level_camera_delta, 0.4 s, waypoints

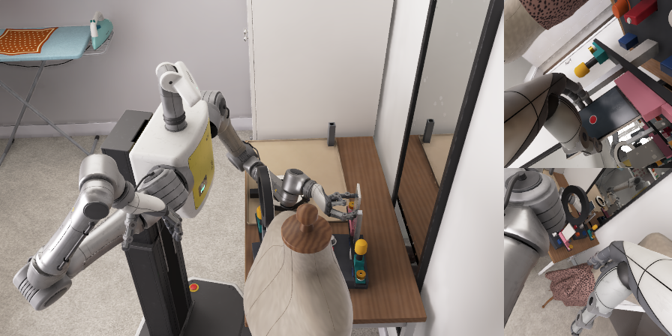R -281 945 844, -8 97 -21, 88 17 45, 104, tips 9 -10 133, 25 112 135, 7 113 135, -11 113 131. L 302 1284 1269, 100 -1 -7, 7 2 100, 66, tips 11 -6 134, 26 -88 135, 7 -89 135, -11 -46 60. Base. Camera 1515, -2 65 76, 100 4 0

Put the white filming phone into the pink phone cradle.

R501500500t500500500i500500500m500500500r500500500 L500494499500500500485t500463494i499516498m500516496r500500500 B500500500
